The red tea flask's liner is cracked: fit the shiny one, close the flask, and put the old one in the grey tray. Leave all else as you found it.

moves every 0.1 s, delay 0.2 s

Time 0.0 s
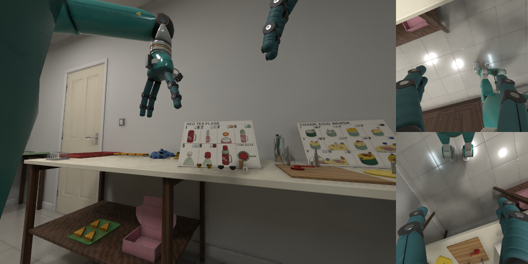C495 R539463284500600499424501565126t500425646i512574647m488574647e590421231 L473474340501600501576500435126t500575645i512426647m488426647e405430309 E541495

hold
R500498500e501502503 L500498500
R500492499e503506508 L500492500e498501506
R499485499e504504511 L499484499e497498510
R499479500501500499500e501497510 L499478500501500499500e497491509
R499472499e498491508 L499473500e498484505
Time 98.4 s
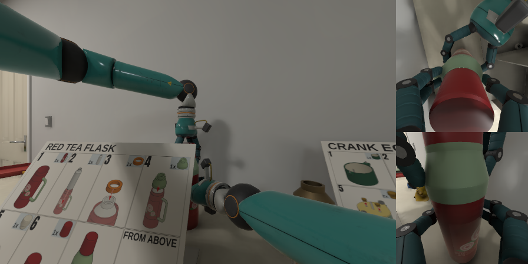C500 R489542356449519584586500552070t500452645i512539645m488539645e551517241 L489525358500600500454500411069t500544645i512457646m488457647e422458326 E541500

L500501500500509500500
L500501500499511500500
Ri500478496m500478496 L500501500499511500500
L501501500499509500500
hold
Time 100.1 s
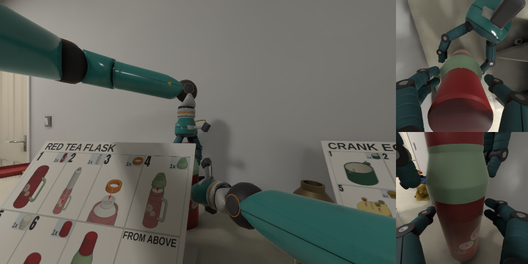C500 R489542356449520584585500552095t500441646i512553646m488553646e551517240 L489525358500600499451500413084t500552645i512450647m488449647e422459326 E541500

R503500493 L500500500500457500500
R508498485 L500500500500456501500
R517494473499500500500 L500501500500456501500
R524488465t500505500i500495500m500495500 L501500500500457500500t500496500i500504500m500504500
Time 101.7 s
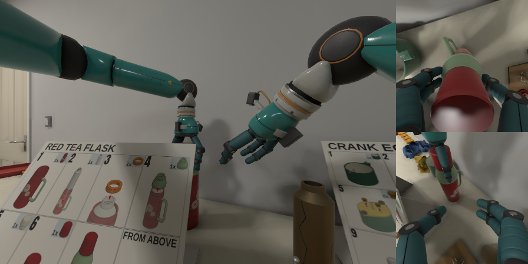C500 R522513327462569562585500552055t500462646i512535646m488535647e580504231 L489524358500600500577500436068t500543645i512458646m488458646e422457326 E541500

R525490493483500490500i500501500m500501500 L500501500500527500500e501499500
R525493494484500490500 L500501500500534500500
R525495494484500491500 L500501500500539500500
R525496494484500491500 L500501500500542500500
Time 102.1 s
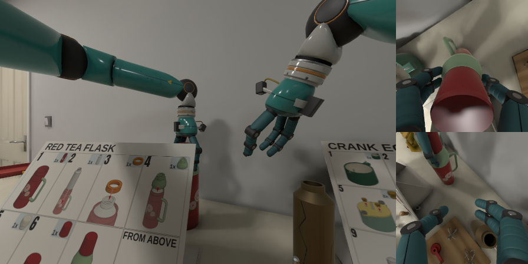C500 R533508323474586543585500552050t500466645i512533646m488533646e580489236 L489524358500600500556500417067t500543645i512458646m488458646e422457326 E541500

R526498494484500490500 L500501500500542499500
R527500493484500490500 L500501501500542499500
R528505493484500490500 L500501501500542500500e501500500
R527511492485500491500 L500501500500540500500
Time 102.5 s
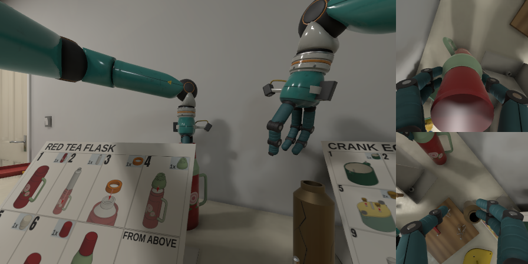C500 R547507319489598518585500552052t500465646i512534646m488534646e574475241 L489524358501600500490500400067t500543645i512458646m488458646e422458326 E541500

R522513493489500493500 L500501500500534500500
R515512495493500495500 L500501500500525500500
R508507498 L500501500500513500500
R502503500499500499500 Lt500477496i500520497m500519497
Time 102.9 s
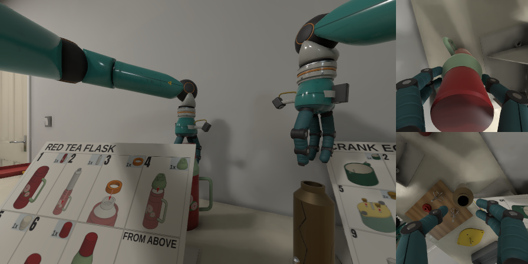C500 R556512316499600501585500552052t500465646i512534646m488534646e569472244 L489524358500600500444500417067t500543645i512458646m488458646e422459326 E541500

Lt500492500i500507500m500506500
Lt500501500i500499500m500499500
Lt500502500i500498500m500498500
Lt500503500i500497500m500497500
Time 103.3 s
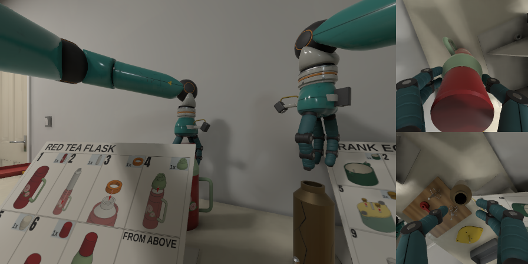C500 R557513316500600500585500552052t500465646i512534646m488534646e568472244 L489524358500600500441500419071t500545645i512456647m488457646e422459326 E541500

Lt500504500i500496500m500496500
Lt500504500i500496500m500495500
Lm500497500
Lt500501500i500499500
hold
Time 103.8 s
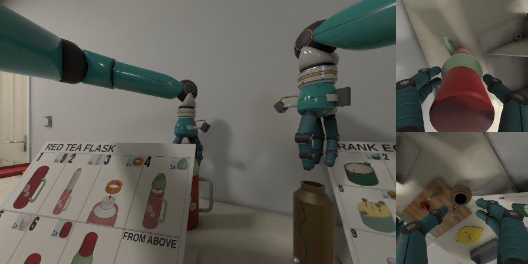C500 R557513316500600500585500552052t500465646i512534646m488534646e568472244 L489525358500600500441500419080t500549645i512452646m488452646e422459326 E541500

hold
R500500500
L501499500t500504500i500496500m500496500
L500493500t500506500i500494500m500494500
L500485500
L500471501
L500460501
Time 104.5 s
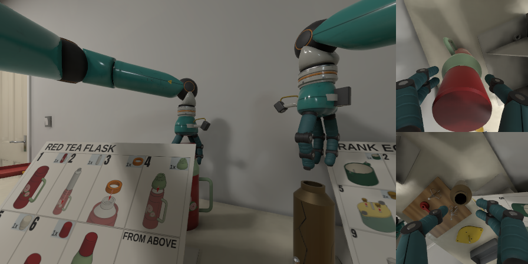C500 R557513316500600500585500552052t500465646i512534646m488534646e568472244 L489522358500600500441500419089t500554645i512447647m488447647e422458326 E541500

L500454500
L499452499e504483496
L495452497e500482494
L489454492
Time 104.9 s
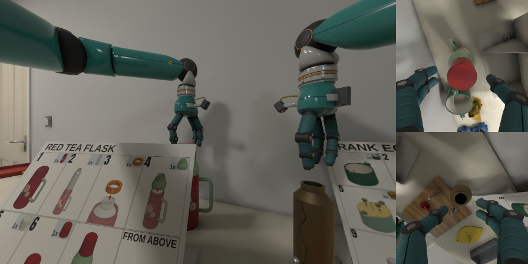C500 R557513316500600500585500552052t500465646i512534646m488534646e568472244 L489502358501600500441500419091t500555645i512446646m488446646e423452324 E541500

L482459486
L478467483
L482477486
L489486491
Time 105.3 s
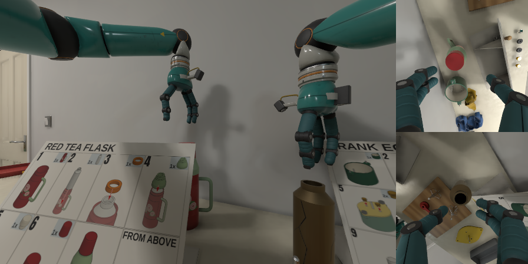C500 R557512316500600500585500552052t500465646i512534646m488534646e569472244 L482484352501600500441500419091t500555645i512446646m488446646e418446321 E541500

L495494496500501501500
hold
hold
R498506501
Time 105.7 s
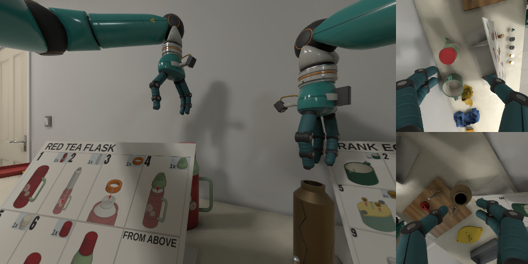C500 R557512316500600500585500552052t500465646i512534646m488534646e569472244 L479480350500600500441500420091t500555645i512446646m488446646e415445319 E541500

R497513502
R497521501
R498525501t500505500i500496500m500496500
R499522500i500495500m500495500e502509499
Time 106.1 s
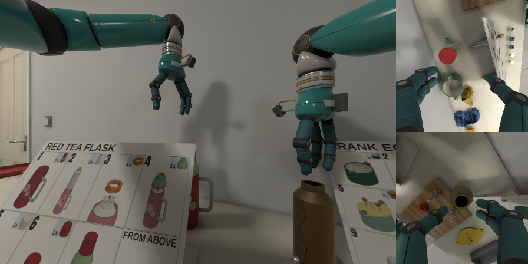C500 R556516316500600500585500552052t500465646i512534646m488534646e568474244 L479481350500600500440500420091t500555645i512446646m488446646e415445319 E541500

R500514500
R501506500t500506499i500496500m500496500
R500503500t500501500i500499500m500499500
hold
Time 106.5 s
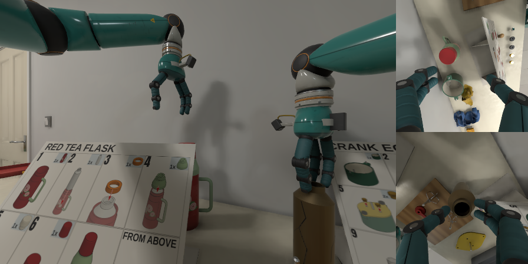C500 R556525316500600500585500552042t500470646i512529646m488529646e569479243 L479481350500600500441500420091t500555645i512446646m488446646e415445319 E541500

Rt500504500i500497500m500496500
Rt500511500i500489500m500488500
Ri500489500
Rt500503499i500498500m500498500
Rt500513494i500493497m500492496
